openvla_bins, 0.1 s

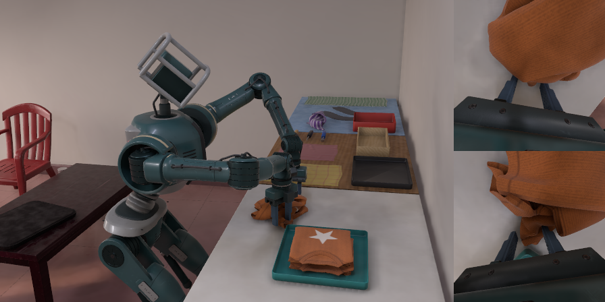R 187 233 1719, 4 95 31, 77 -22 59, 51. L 242 175 1898, 3 95 30, -96 -5 26, 46. Base. Camera 781, -3 -95 -31

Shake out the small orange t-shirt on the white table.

128 128 128 128 128 128 117 128 129 128 128 128 128 107 128 128 128
